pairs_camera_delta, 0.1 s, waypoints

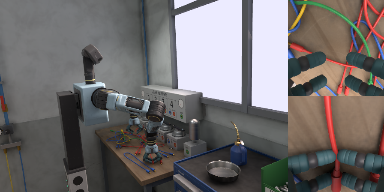R 58 442 1438, 8 99 14, 100 -8 1, 0, tips 18 -7 105, 19 9 105, -19 12 106, -19 -11 106. L -69 297 1713, 7 98 17, 100 -6 -5, 23, tips 19 20 109, 19 -20 109, -19 -20 109, -19 20 109. Base. Camera 674, -7 -98 -17

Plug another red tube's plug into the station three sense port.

R: position x=+0 y=+4 z=-1 rotation rx=-0.5 ry=-0.1 rz=+0.2 grip=+1 thumb thumb_x=+0 thumb_y=+14 thumb_z=-12 index index_x=+0 index_y=-22 index_z=-23 middle middle_x=+0 middle_y=-23 middle_z=-24 ring ring_x=+0 ring_y=+22 ring_z=-24 | L: position x=+0 y=+0 z=+0 rotation rx=+0.5 ry=+0.1 rz=-0.6 grip=-1 thumb thumb_x=+0 thumb_y=+0 thumb_z=+0 index index_x=+0 index_y=+0 index_z=+0 middle middle_x=+0 middle_y=+0 middle_z=+0 ring ring_x=+0 ring_y=+0 ring_z=+0 | base forward=+0 left=+0 turn_left=+0.0
